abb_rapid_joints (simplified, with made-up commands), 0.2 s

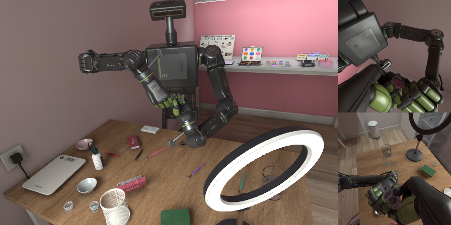R joints 103 28 -91 90 114 -67 43, 445 14 284, -55 24 -80, 77 51 -37, 6, tips 15 29 124, 16 56 126, 6 44 66, -10 41 60, -22 40 54. L joints 43 13 -49 66 3 97 -50, 446 19 330, 17 -27 95, 95 31 -8, 2, tips 15 -30 123, 18 -47 122, 6 -47 62, -10 -43 56, -22 -42 51. Torso joints 373. Base. Camera 1202 111 621, -89 -12 -45, -10 99 -8
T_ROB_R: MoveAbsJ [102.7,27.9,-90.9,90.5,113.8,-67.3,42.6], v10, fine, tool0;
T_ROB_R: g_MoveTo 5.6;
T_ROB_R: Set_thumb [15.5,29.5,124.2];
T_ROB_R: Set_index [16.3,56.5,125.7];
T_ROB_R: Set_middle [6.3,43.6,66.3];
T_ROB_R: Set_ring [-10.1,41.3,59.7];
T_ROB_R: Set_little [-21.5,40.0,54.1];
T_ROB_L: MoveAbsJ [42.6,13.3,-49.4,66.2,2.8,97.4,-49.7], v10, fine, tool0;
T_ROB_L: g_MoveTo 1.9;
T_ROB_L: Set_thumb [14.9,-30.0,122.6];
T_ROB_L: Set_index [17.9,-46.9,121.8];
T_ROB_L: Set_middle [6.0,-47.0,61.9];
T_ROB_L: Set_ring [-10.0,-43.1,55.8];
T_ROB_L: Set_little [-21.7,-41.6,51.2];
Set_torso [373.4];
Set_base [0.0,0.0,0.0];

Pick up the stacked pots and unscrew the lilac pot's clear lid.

T_ROB_R: MoveAbsJ [102.6,28.0,-91.1,90.9,113.8,-67.3,42.6], v10, fine, tool0;
T_ROB_R: g_MoveTo 0.0;
T_ROB_R: Set_thumb [15.0,37.2,121.9];
T_ROB_R: Set_index [17.7,46.6,122.0];
T_ROB_R: Set_middle [6.3,43.7,68.1];
T_ROB_R: Set_ring [-10.1,41.4,61.3];
T_ROB_R: Set_little [-21.3,40.2,55.8];
T_ROB_L: MoveAbsJ [42.9,13.2,-49.3,65.8,2.8,97.6,-49.7], v10, fine, tool0;
T_ROB_L: g_MoveTo 0.0;
T_ROB_L: Set_thumb [20.6,-69.7,103.7];
T_ROB_L: Set_index [24.7,-16.5,100.9];
T_ROB_L: Set_middle [6.1,-45.6,63.0];
T_ROB_L: Set_ring [-10.1,-43.4,55.5];
T_ROB_L: Set_little [-21.2,-41.3,51.5];
Set_base [0.1,0.0,0.0];
